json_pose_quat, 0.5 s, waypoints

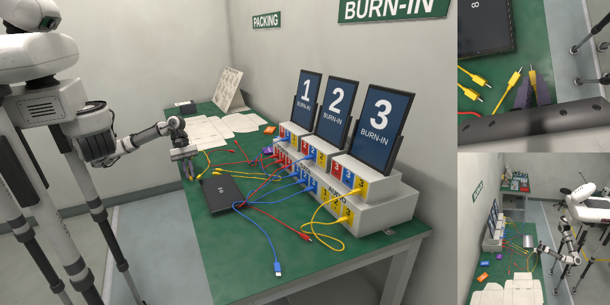R 506 121 16, 4 -51 -86, -100 -8 0, 11. Base. Camera 457 -784 546, 22 87 -45, 95 -29 -10
{"arm": {"position": [0.506, 0.121, 0.016], "rotation": [0.179, 0.710, -0.653, 0.193], "gripper": 0.011}, "base": [0.000, 0.000, 0.000]}

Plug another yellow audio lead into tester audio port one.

{"arm": {"position": [0.557, 0.050, 0.140], "rotation": [0.152, 0.792, -0.552, 0.211], "gripper": 0.000}}
